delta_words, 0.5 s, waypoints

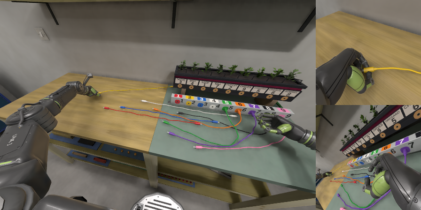R 457 388 300, -96 21 17, 17 1 99, 8, tips 17 30 106, 18 64 107, 6 44 74, -10 40 66, -22 39 60. L -450 490 652, 41 85 32, 68 -5 -73, 2, tips 18 -34 106, 18 -58 107, 6 -45 63, -10 -43 56, -22 -42 51. Base. Camera 504, 0 68 74, 100 0 0

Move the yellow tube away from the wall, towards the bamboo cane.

R right 0 tipaway 0 open 1t500499500i500500500m500500500r500501500l500500500 L right 0 tipaway 0 close 2t500492496i501508496m500500501r500501500l500500500 B515432640
